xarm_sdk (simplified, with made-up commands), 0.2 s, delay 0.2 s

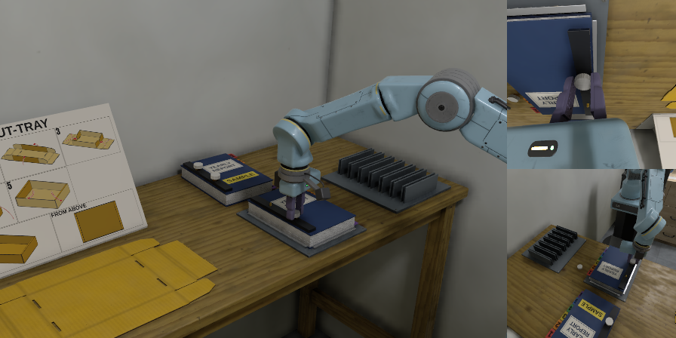R 692 230 869, 0 0 -100, -18 98 0, 23. Base. Camera -178 1120 1531, 68 -60 -41, -65 -76 3
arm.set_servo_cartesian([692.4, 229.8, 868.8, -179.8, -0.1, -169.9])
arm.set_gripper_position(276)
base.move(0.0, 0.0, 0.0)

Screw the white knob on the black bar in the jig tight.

arm.set_servo_cartesian([705.4, 228.2, 867.9, -180.1, 0.0, -221.8])
arm.set_gripper_position(198)
base.move(0.0, -0.1, 0.0)
